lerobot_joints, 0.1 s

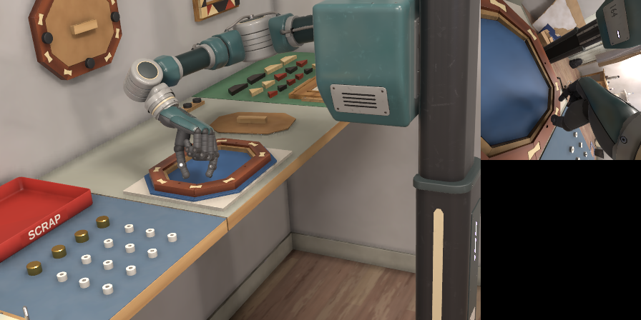R joints 79 6 -90 80 124 -93 -131, 375 147 52, -17 36 -92, -95 -32 5, 20, tips 15 22 125, 15 71 126, 7 44 74, -10 40 66, -21 40 59. Torso joints 676. Base. Camera -378 1159 577, 50 -78 -38, -86 -50 -9
{"j1.pos": 79.4, "j2.pos": 5.7, "j3.pos": -90.1, "j4.pos": 79.8, "j5.pos": 124.4, "j6.pos": -93.5, "j7.pos": -131.1, "grip.pos": 21, "thumb_x.pos": 15.1, "thumb_y.pos": 22.3, "thumb_z.pos": 124.9, "index_x.pos": 15.3, "index_y.pos": 71.1, "index_z.pos": 125.6, "middle_x.pos": 6.7, "middle_y.pos": 43.5, "middle_z.pos": 73.5, "ring_x.pos": -9.9, "ring_y.pos": 40.1, "ring_z.pos": 65.8, "little_x.pos": -21.1, "little_y.pos": 39.6, "little_z.pos": 59.2, "t1.pos": 675.7, "forward.pos": 0.0, "left.pos": 0.0, "turn_left.pos": 0.0}

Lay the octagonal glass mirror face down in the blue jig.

{"j1.pos": 80.4, "j2.pos": 16.2, "j3.pos": -90.5, "j4.pos": 87.8, "j5.pos": 124.9, "j6.pos": -88.4, "j7.pos": -122.8, "grip.pos": 21, "thumb_x.pos": 15.8, "thumb_y.pos": 22.4, "thumb_z.pos": 124.9, "index_x.pos": 15.3, "index_y.pos": 71.0, "index_z.pos": 125.6, "middle_x.pos": 6.6, "middle_y.pos": 43.8, "middle_z.pos": 73.5, "ring_x.pos": -9.9, "ring_y.pos": 40.0, "ring_z.pos": 65.7, "little_x.pos": -20.8, "little_y.pos": 39.6, "little_z.pos": 59.3, "t1.pos": 675.8, "forward.pos": -0.1, "left.pos": -0.1, "turn_left.pos": 0.0}
